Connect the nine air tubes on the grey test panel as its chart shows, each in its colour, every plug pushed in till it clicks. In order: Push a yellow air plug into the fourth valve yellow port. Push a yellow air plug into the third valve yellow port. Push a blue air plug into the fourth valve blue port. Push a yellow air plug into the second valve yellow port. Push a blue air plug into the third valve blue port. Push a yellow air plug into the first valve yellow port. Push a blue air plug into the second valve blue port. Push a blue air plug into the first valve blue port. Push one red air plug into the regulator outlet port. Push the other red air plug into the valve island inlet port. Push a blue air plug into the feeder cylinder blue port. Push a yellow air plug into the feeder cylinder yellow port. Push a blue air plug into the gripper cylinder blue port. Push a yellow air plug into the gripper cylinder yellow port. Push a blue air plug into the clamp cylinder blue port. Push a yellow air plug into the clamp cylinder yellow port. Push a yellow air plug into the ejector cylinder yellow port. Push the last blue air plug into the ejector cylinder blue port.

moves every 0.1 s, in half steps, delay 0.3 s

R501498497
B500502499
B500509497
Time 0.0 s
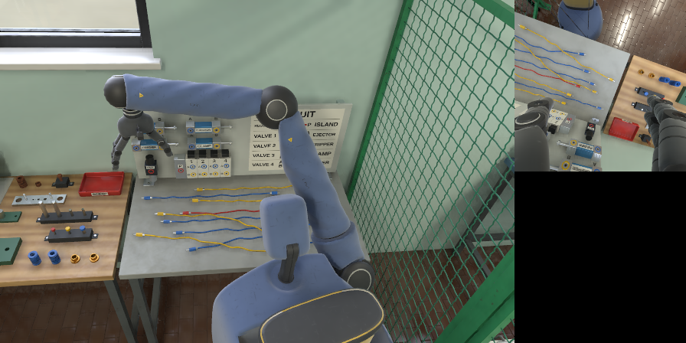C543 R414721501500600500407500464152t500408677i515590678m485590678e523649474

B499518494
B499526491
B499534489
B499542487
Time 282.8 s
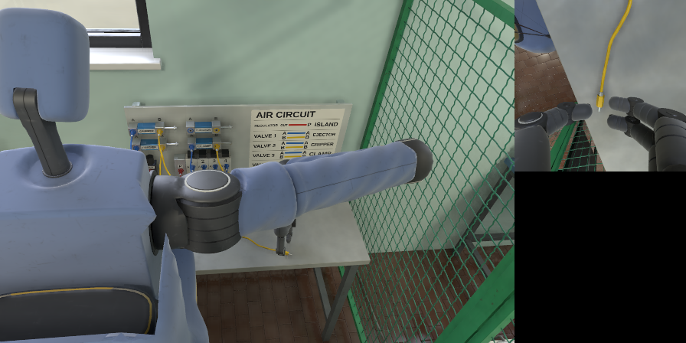C543 R544811482514599497522500598023t500476659i515522660m485522660e607661439

R497526497
R497522499
R499518498
R499508498
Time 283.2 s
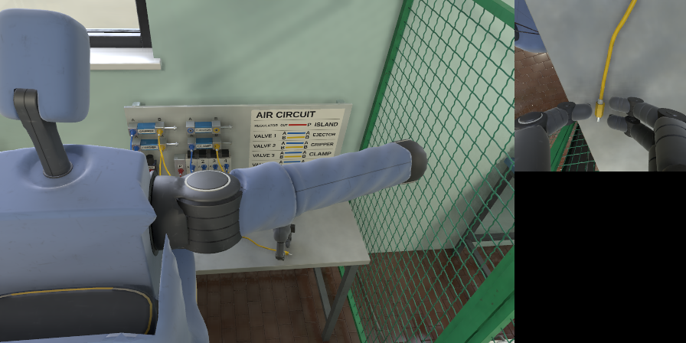C543 R544819482514599497521500598023t500476659i515522660m485522660e605664442

hold
hold
Rt500505500i500497502m500495500
R498500496
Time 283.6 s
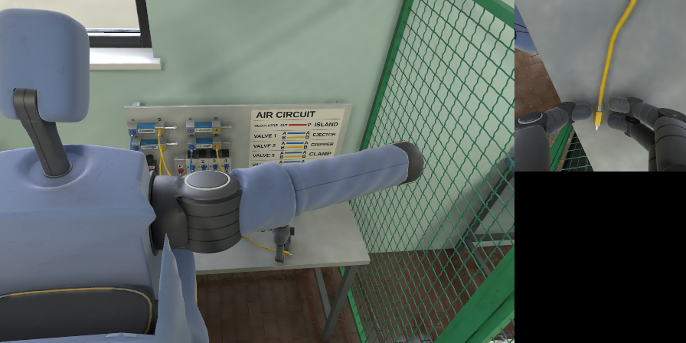C543 R544823482513599498521499598022t500477659i515521658m485522660e604666442

Rm500495500
R498500494t500503500i500497501m500495500
Rt500503500i500497501m500495500
Rt500503500i500497502m500495500
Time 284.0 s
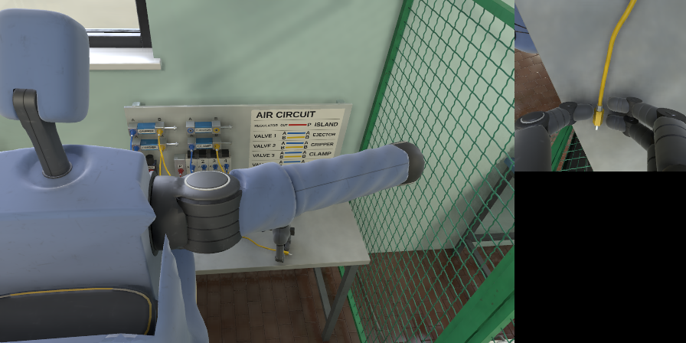C543 R544823482513599498521499598016t500480659i515519659m485519660e604666442

Rt500499500i500497502m500501500
Ri500497502m500501500
Ri500496501
Ri500496501
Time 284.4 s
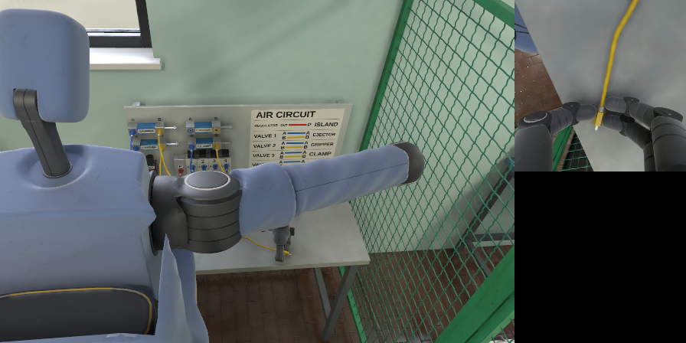C543 R544823482513599498521499598009t500483659i515515659m485514660e604666442

Ri500496501
Ri500496501
Ri500496501
Ri500496501
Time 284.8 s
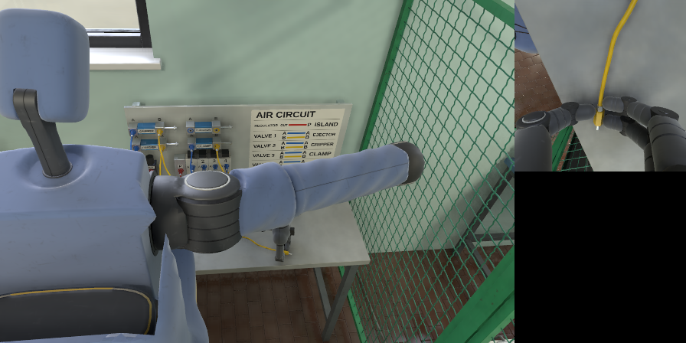C543 R544823482513599498521499598009t500481659i515512659m485515660e604666442

Ri500496501
Rt500502500i500501501m500499500
R498498494t500505498i500499500m500497499
R498482494
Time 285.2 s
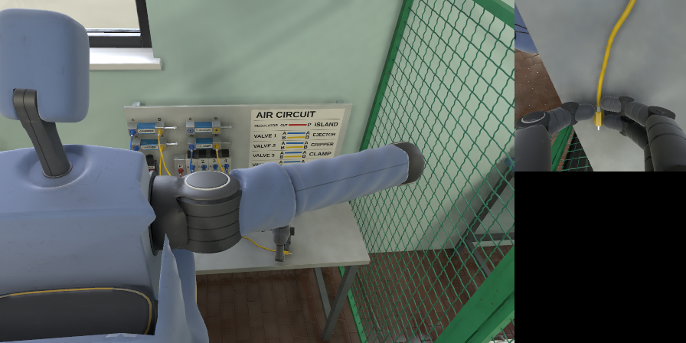C543 R544823482513599498521499598009t500481659i515509659m485515660e604666442

R498460496i500498499
R499438498t500504498i500497498m500497498
R498424496i500496498m500496498e514466481
R497418499t500504498e514464481
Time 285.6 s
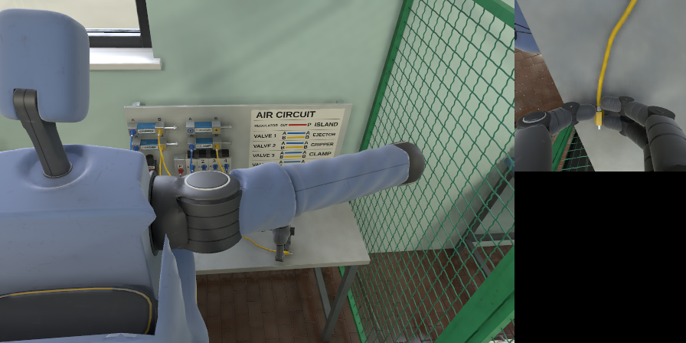C543 R544822482513599498521499598006t500483658i515510660m485514660e605666442

R496416502t500505498i500495498m500496498e513470479
R493418503497496499500m500496498e513470484
R486420508497490499500t500506498i500494497m500495498
R476424521499480498500t500506497
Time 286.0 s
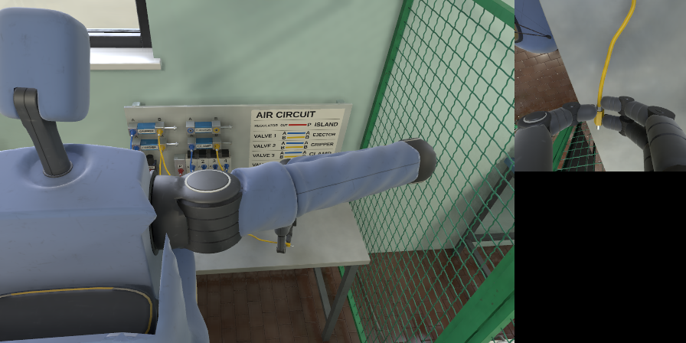C543 R544806482513599498521499598005t500483658i515510660m485514660e609659437

R464430532499472498500t500507497i500493496m500494497
R453446539497468499500m500493497
R451458544499464498500t500508496
R450464542499462498500i500492496
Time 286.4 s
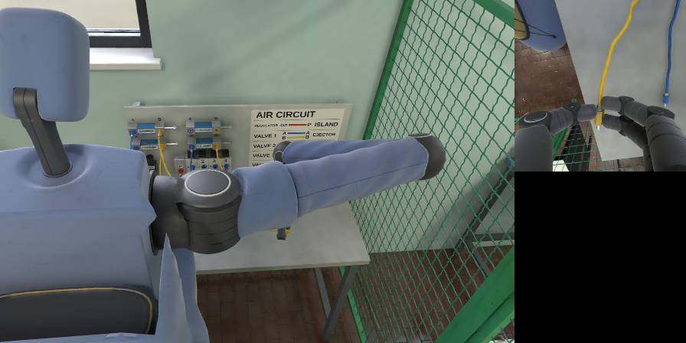C543 R542789484513599500513499599005t500484658i515509661m485514660e610653435

R450464542500462500500t500509495m500492496e474484546
R452464542500462500500i500491495e478486540
R452462542500464500500t500510495m500491496e477488538
R452464540500464500500m500491495e471470545
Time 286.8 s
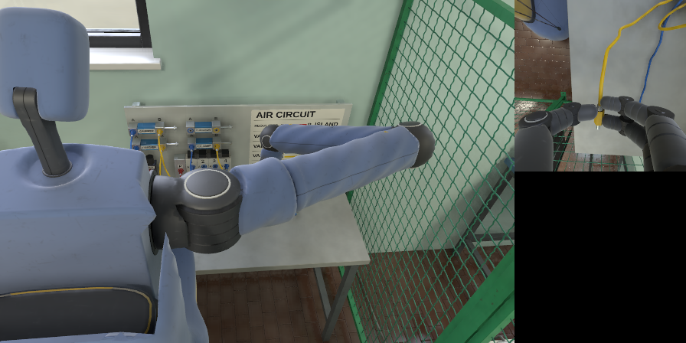C543 R531779494514599502486500599004t500484658i515509661m485513661e605651444

R452464542500464500500t500511494i500490494m500490495e471462545
R450464542500464500500e473476539
R452464542500462500500e475486534
R452462542500462500500t500512493i500489494m500489494e474486532
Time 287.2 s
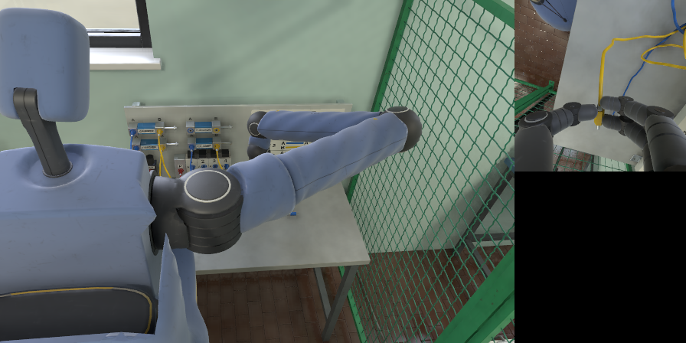C543 R521772503513599506458500591004t500485658i515509661m485513661e598646455

R452464542500464500500e473482533
R452466542500464500500t500513492i500488493m500488493e473482529
R450464542501462502500e471470529
R450462540501462502500e467456531
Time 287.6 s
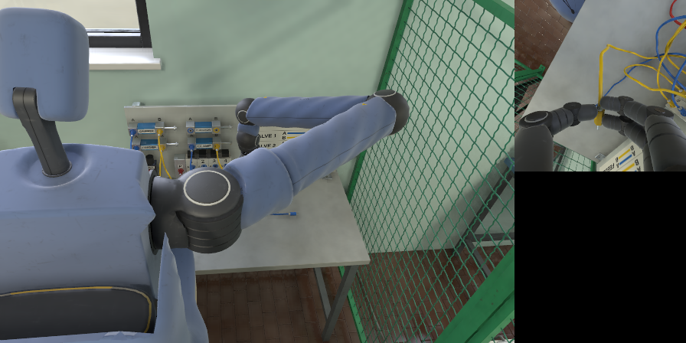C543 R510764513511599509433500575004t500485658i515509661m485513661e591640464

R452460542502464499500t500515491i500487492m500487493e466460532
R454466541502464499500e468478528
R452464542501464502500
R452462542501462502500t500516490i500486491m500486492
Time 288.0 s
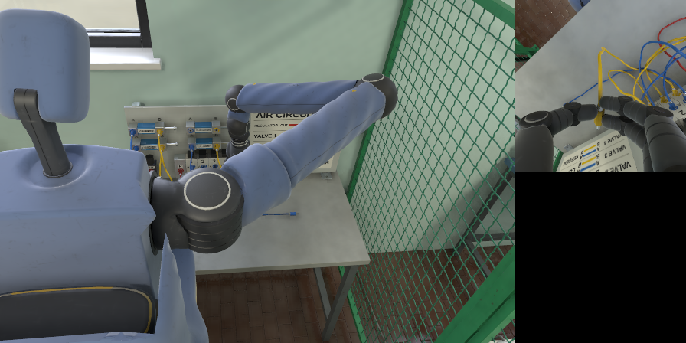C543 R499756523507599512415500552003t500485658i515508661m485513660e584632472

R452466542500462500500
R452464542500464500500
R450462542500464500500t500517489i500485491m500484491
R452464542502464499500e466480523
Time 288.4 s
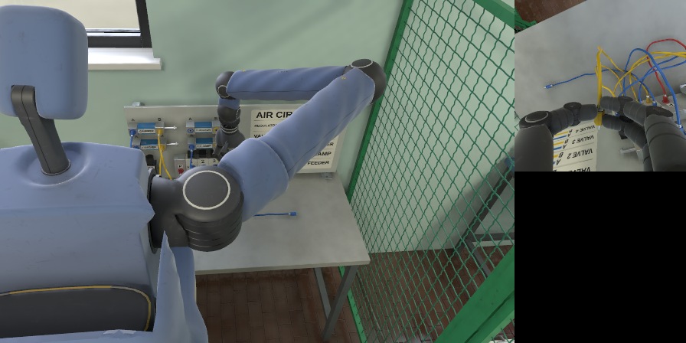C543 R489749533504599513403500526003t500485659i515508661m485513661e576627478

R455470543502466499500t500518488i500485490e464482524
R466494549501476502500e465500525
R479516554501488502500t500519488i500484490m500483491
R490518548
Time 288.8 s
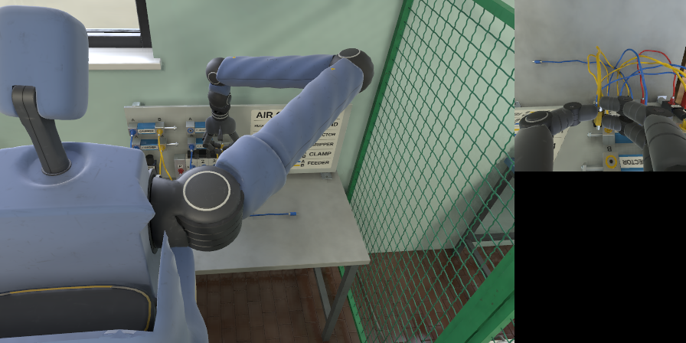C543 R478742543500599514400501497003t500485659i515508661m485513661e568623484

R496508536
R497498519t500518488
Rt500515491i500487493m500486493
R498496496502500499500i500488493m500487493
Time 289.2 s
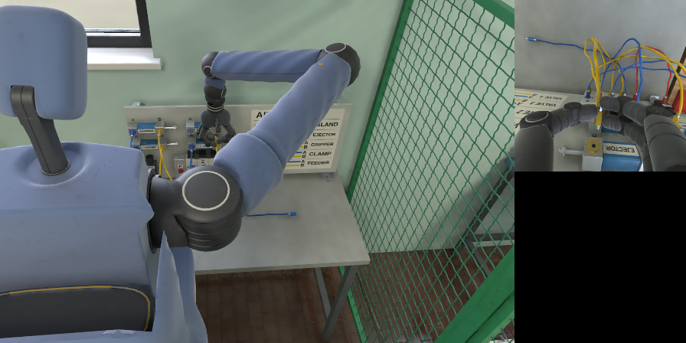C543 R473743554498599513401500485003t500485659i515508661m485513661e561623489

hold
Ri500487492
hold
hold
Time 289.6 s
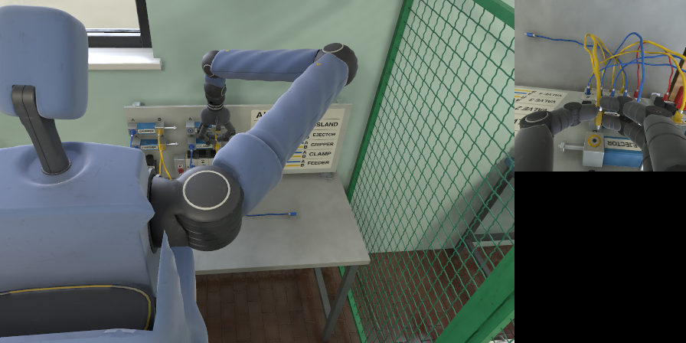C543 R473743557498599514401500485003t500485659i515508661m485513661e560624490

R498498496
R498498496
hold
hold
R497498514497504499500
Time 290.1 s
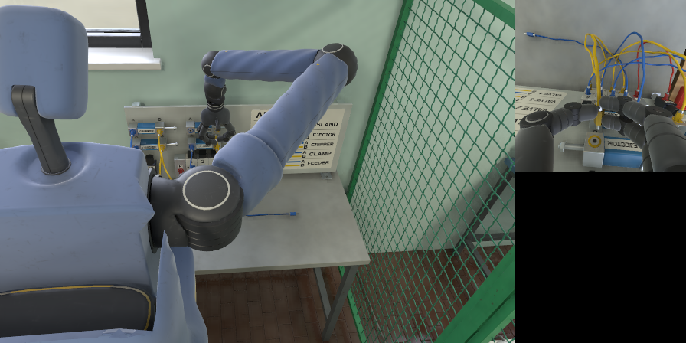C543 R473744557498599514401501485003t500485659i515508661m485513661e560624490

R498498531497506499500
R497498534497506499500
R496498528497506499500
R498496520e484498509
R497494514
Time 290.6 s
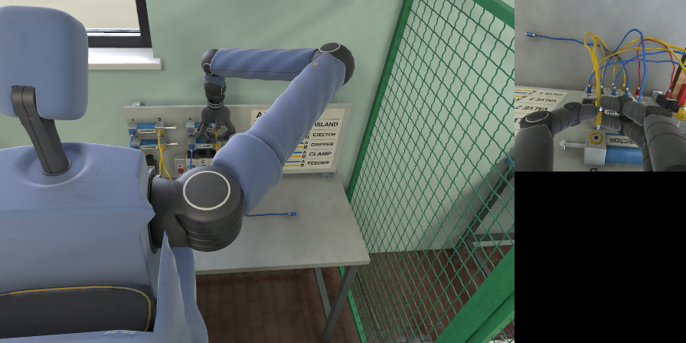C543 R473744561499599513401501488003t500485659i515508661m485513661e557624491

R496494510m500486492
Rt500517489i500485490m500484491
Rt500519488i500484490m500483490
Rt500520487i500483489m500482489
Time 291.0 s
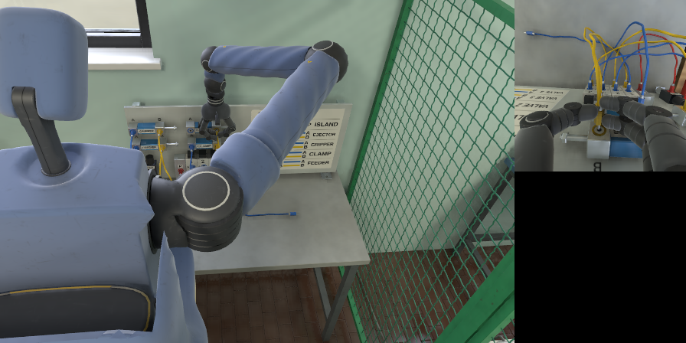C543 R473744565500599511400501490003t500485659i515508661m485513661e554624493

R497494508
R498494501
R499494492
R499496481
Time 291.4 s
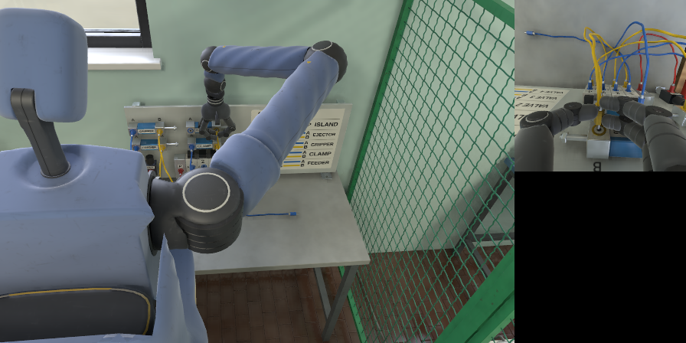C543 R473744565500599511400501490003t500485659i515508661m485513661e553624494

R499496472t500519488i500484490m500483490
R501494471t500515490i500486491m500486492
R500494474t500515491i500487492
R500496485
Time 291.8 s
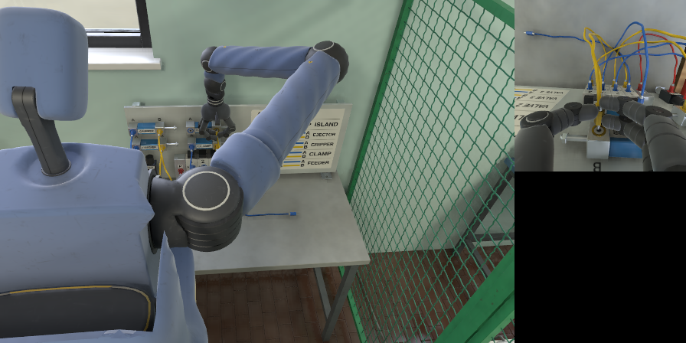C543 R472744564500599512400501490002t500485659i515508661m485513661e555624493

R498498494
hold
hold
hold
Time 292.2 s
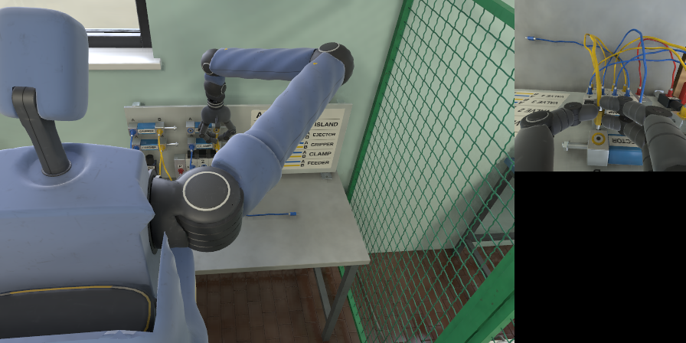C543 R473744559500599512400501490002t500485659i515508662m485513661e558624491

R495494509
R493492520500498500500
R494494522
R497496519
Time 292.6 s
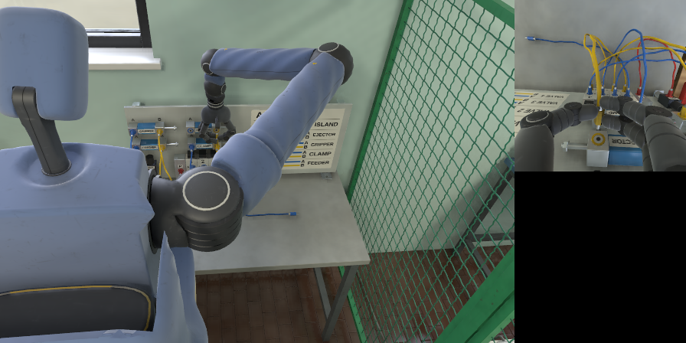C543 R473744560500599512400501490002t500485659i515508662m485513661e557624491

R495496515
R496496512
R498496505
Rt500516490i500486491
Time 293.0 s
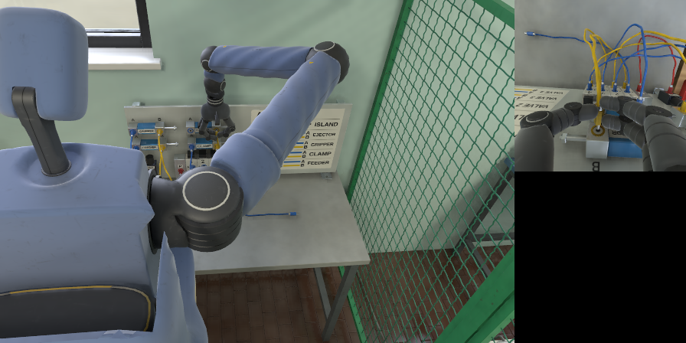C543 R472743564500599511401501490002t500485659i515508662m485513661e555624493

Rt500517489i500485490m500484491
Rt500519487i500483489m500483490
R496496502t500520486m500482489
R498496510e494496502
